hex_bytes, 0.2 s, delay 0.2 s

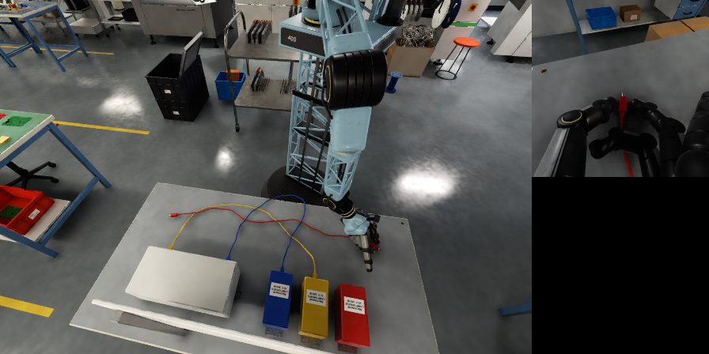R 430 890 360, 64 65 -42, -55 0 -83, 20, tips 0 -17 176, 30 127 155, 0 26 178, -30 -25 119. Base. Camera 1712, -1 78 63, 100 2 0

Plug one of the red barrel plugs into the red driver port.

800800800800800800EF28008008008008008008007C77FB800800800800800800
